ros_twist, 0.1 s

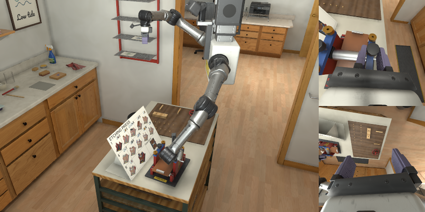R 544 -87 624, 0 0 -100, 0 -100 0, 94. L 291 607 173, -34 -81 -48, -92 39 -1, 28. Base. Camera 345 1841 1195, 4 -86 -50, -100 -5 1

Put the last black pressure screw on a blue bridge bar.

right_twist: {linear: {x: 0.000, y: 0.000, z: 0.000}, angular: {x: 0.00, y: 0.00, z: 0.00}}
right_gripper: {position: 0.094}
left_twist: {linear: {x: 0.003, y: -0.005, z: -0.033}, angular: {x: 0.00, y: 0.00, z: 0.00}}
left_gripper: {position: 0.000}
cmd_vel: {linear: {x: 0.000, y: 0.000}, angular: {z: 0.00}}
